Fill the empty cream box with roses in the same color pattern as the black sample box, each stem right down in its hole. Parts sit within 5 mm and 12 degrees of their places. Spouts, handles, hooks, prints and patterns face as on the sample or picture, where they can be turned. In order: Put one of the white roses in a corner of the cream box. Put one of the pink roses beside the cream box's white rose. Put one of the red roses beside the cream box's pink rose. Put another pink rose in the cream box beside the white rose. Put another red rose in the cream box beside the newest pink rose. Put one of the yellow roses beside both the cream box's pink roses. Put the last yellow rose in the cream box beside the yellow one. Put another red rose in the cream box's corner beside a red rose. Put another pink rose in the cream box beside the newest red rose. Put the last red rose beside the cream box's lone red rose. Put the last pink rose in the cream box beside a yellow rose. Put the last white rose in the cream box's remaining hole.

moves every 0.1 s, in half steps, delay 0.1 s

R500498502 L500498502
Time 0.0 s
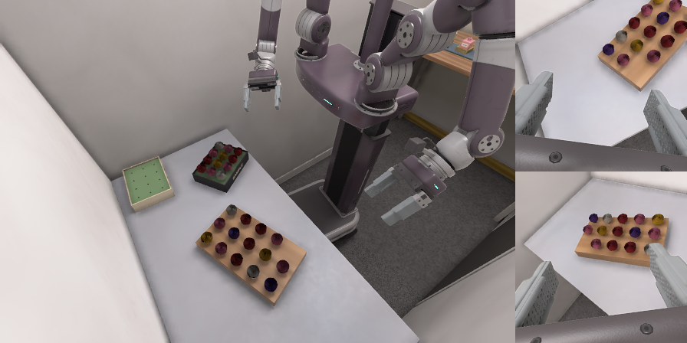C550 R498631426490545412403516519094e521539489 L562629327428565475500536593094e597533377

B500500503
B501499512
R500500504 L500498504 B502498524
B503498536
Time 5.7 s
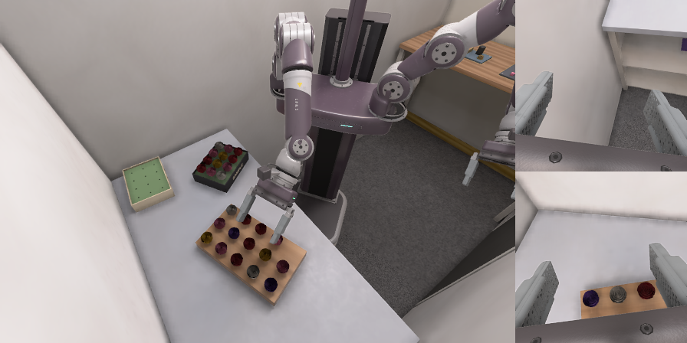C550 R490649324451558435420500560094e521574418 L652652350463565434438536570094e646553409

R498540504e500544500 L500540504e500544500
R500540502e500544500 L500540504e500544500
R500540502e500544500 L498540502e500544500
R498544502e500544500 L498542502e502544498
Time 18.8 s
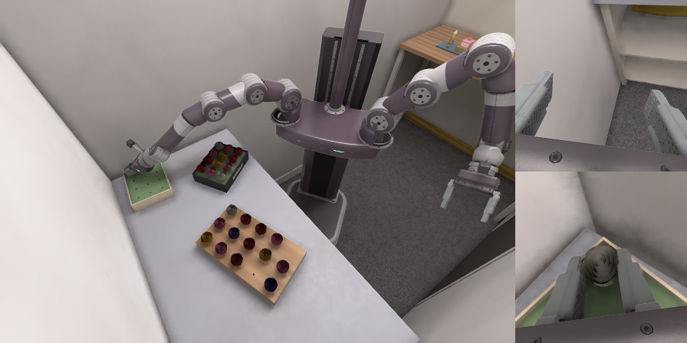C550 R350708433420557516520500598034e452640446 L651682350463565434438536570094e645585410

hold
hold
hold
R502476500
R510454498500498500500
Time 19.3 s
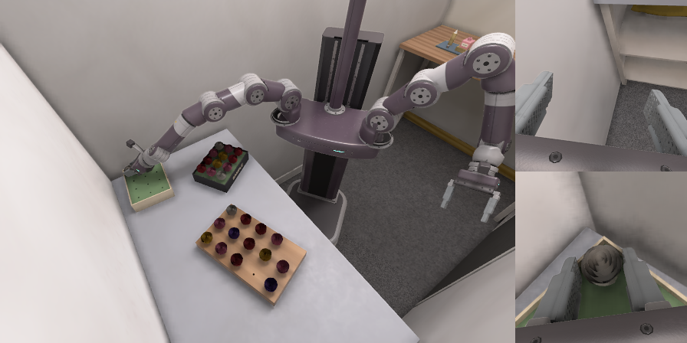C550 R350708433420558516520500598044e452640446 L651682350463565434438536570094e645585410

R536448484500496500500
R566454468500492500508
R586466456500490500500
R596476450500488498500
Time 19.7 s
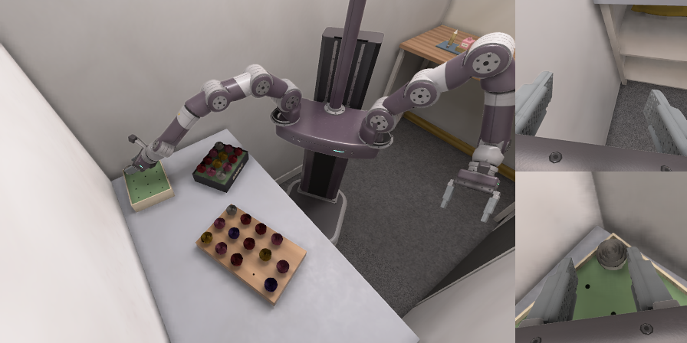C550 R360697427419557512515500599052e458628445 L651682350463565434438536570094e645585410

R598484448500486498500
R600490448500484498500
R602492448500482498500
R602492446500480498500
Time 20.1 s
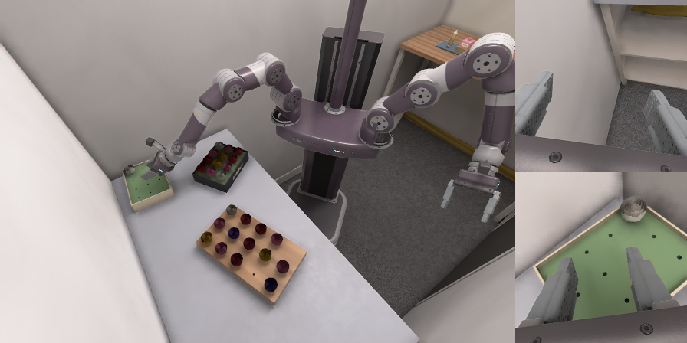C550 R381694416418557503504500600052e471617443 L651682350463565434438536570094e645585410

R600494446500480498500
R600498446500480498500
R600498446500478498500
R602498446500476498500
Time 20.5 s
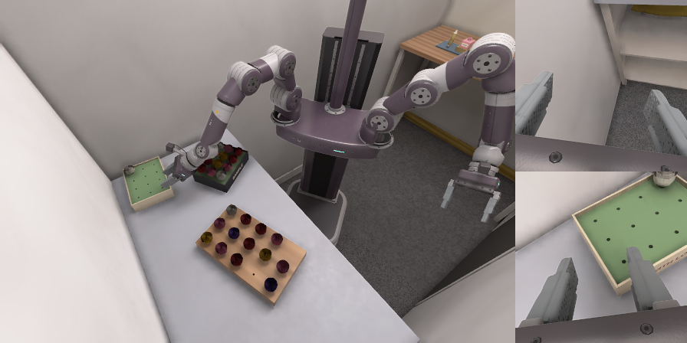C550 R403693404419558491489500599052e484611442 L651682350463565434438536570094e645585410

R602498448500476498500
R602498446500476498500
R600498446500474500500
R600500446500474500500
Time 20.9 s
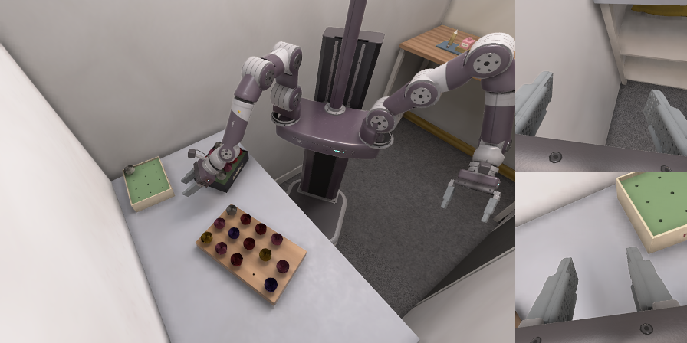C550 R424693392422558477471499596052e496607441 L651682350463565434438536570094e645585410

R602500446500476498500
R602502444500476498500
R602502444498474498500
R600500444498476498500
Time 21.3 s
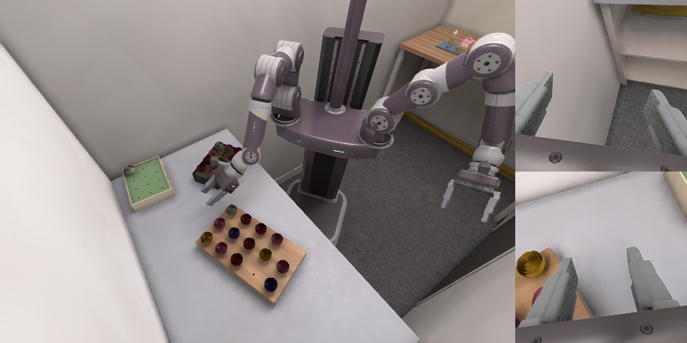C550 R446693380427558463455499589052e506605441 L651682350463565434438536570094e645585410

R602500446500476498500
R602502444500476498500
R600504444500478498500
R600504444500480500500
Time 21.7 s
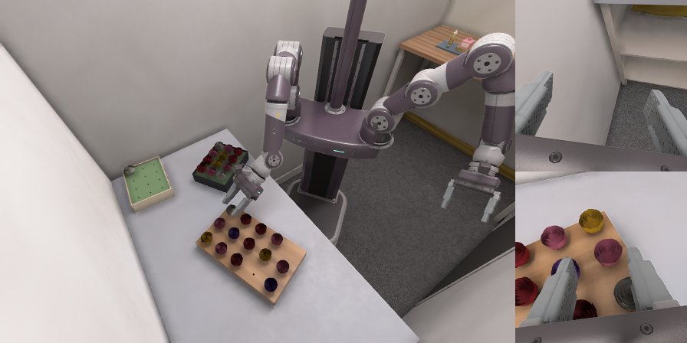C550 R468693368435558452440500580052e514605438 L652682350463565434438536570094e645585410

R602504446500480500500
R602506446500480498500
R594508448498484498500
R586508452498486498500
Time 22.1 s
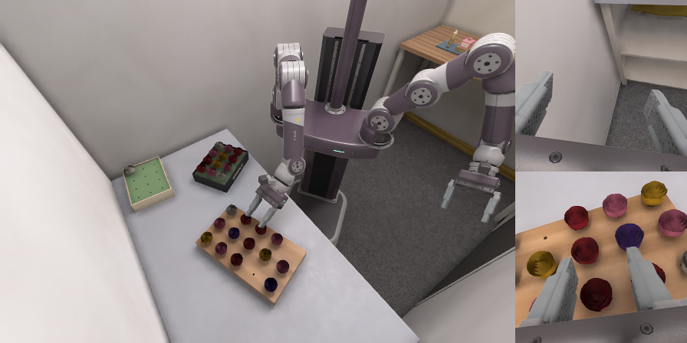C550 R489694356442558444430499571052e522607433 L652682350463565434438536570094e645585410

R574512462500488498500
R558514470500492500500
R538516480
R522516488500496498500
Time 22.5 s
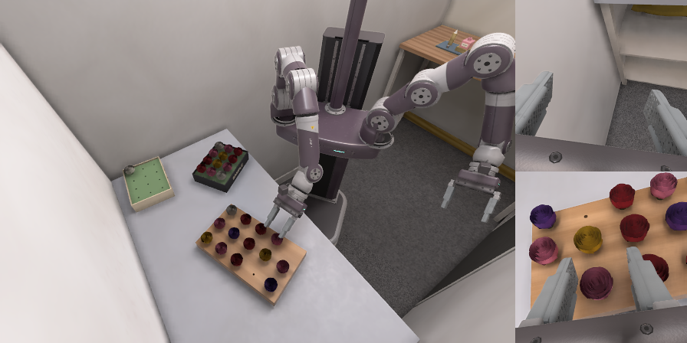C550 R504697347445558440426499567052e529610427 L652682350463565434438536570094e645585410

R510508496
hold
hold
hold
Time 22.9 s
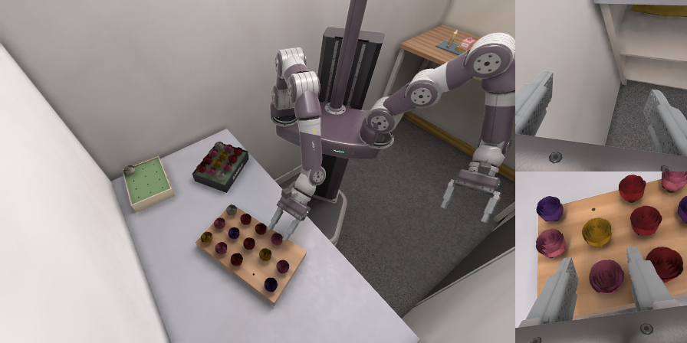C550 R506699346447559439425500566052e530612426 L651682350463565434438536570094e645585410

hold
hold
R498500502
hold
hold
R498498502
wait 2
R498512504
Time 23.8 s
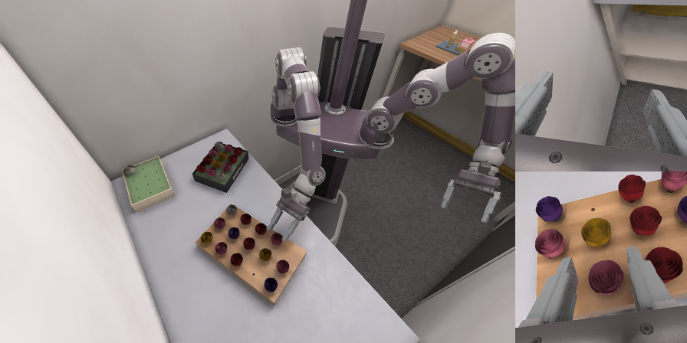C550 R505699346447559439425500566052e530612426 L651682350463565434438536570094e645585410

R498524504500502500497
R498530502
R498532502498500500497
R498526502
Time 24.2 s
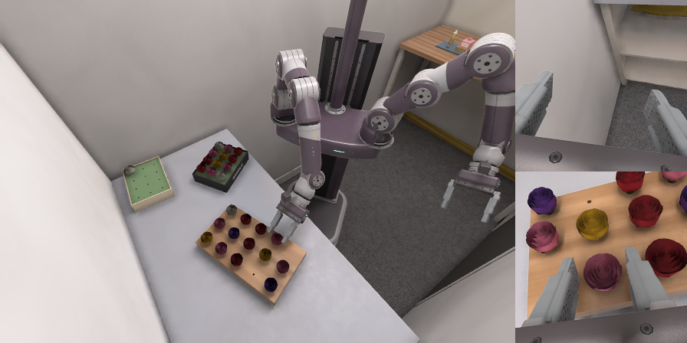C550 R505705346446559440425499566046e530615424 L652682350463565434438536570094e645585410

R500518504500500500497
R500508502
R500502502500500500497
hold
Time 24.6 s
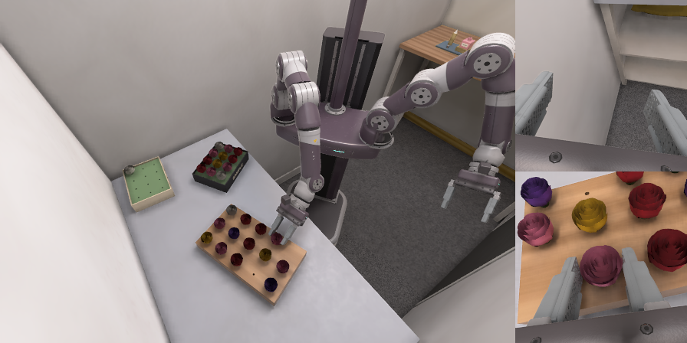C550 R505708347446558439425500566040e531619423 L651682350463565434438536570094e645585410

R498498502500500500497
hold
hold
R500480502500500500497
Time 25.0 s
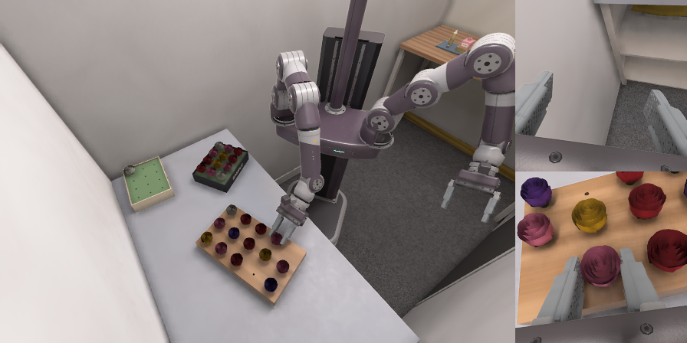C550 R505708347446558439425500566039e531619423 L651682350463565434438536570094e645585410

R498458504
R494434506
R486420510500500500497
R462420524500504500500
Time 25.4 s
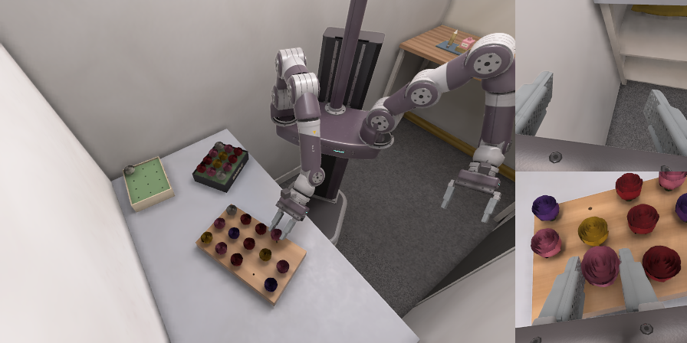C550 R504698347446558439425500566037e530613426 L652682349463565434438536570094e645585410

R436430542500508500500
R416446552500512500500
R406462558500514502497
R404476562500516502500
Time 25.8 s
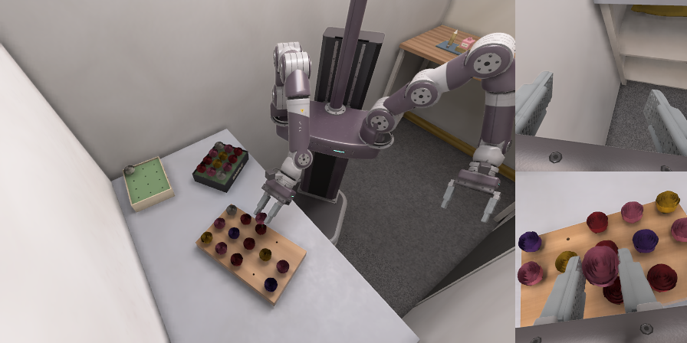C550 R491685356443558442429500570035e524601435 L651682350463565434438536570094e645585410

R402482562500518500500
R402486562500520500500e468478520 Le500500500
R400488564500522500500e468478514
R400492564500522502500e468480508 Le500498498
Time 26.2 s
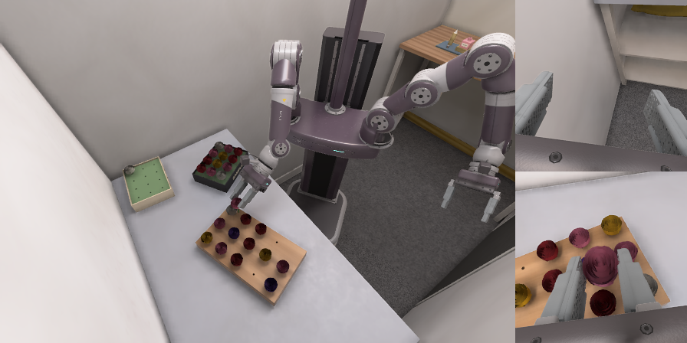C550 R470681369436559450438500579034e517596443 L652682350463565434438536570094e645585410

R400492564500522502500e466488508
R400494564500524500500e468496512
R398496564500526500500e466500512
R398496564500524502500e466504508
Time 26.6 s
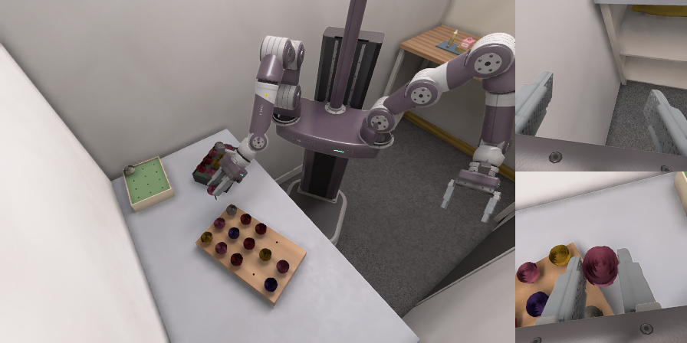C550 R449680382429559461452501588034e510593446 L652682350463565434438536570094e645585410

R400498564502524502500e464504506
R400500566502526500500e460506504
R400500564500526500500e458508502
R402500564500524502500e454510502
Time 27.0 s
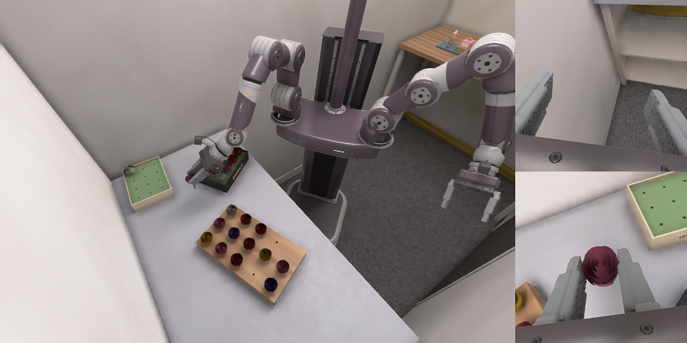C550 R428680396423559474468500595034e503594447 L651682350463565434438536570094e645585410

R402502564500524502500
R400502564500524502500
R402504564500524502500
R402504564500522500500
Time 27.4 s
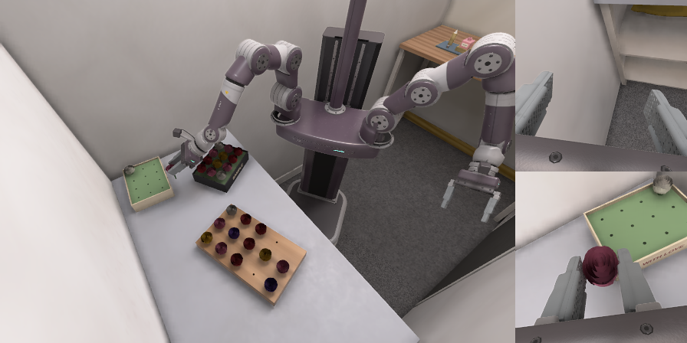C550 R407680409420558488485500599034e492597448 L651682350463565434438536570094e645585410

R402506564500520500500
R404508562500520502500
R404512562500518502500
R404516562500516502500
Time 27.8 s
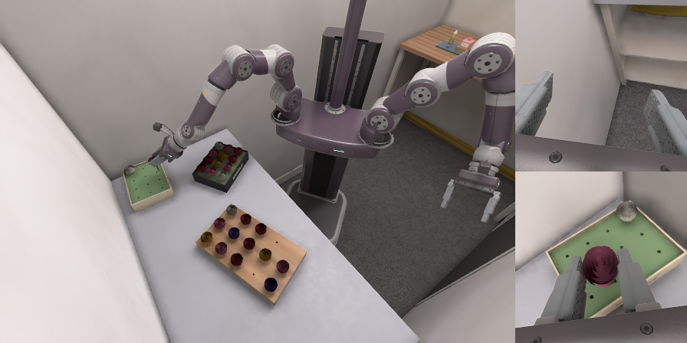C550 R387682422419559499499500600034e480601448 L651682350463565434438536570094e645585410

R406520562500516502500
R416528556500514502500
R426534548500510502500
R444540536500506502500
